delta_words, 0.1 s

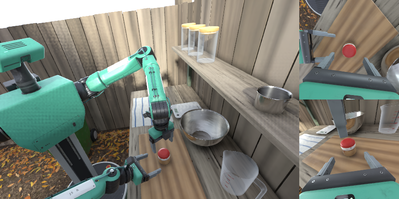R -60 624 409, 75 37 54, 58 0 -81, 96. L 2 551 454, 0 100 0, 82 0 58, 94. Camera 688, -6 53 84, 99 11 0

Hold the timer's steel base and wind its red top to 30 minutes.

R left 23 up 18 near 16 tipaway 0 open 3 L up 27 tipaway 0 open 5
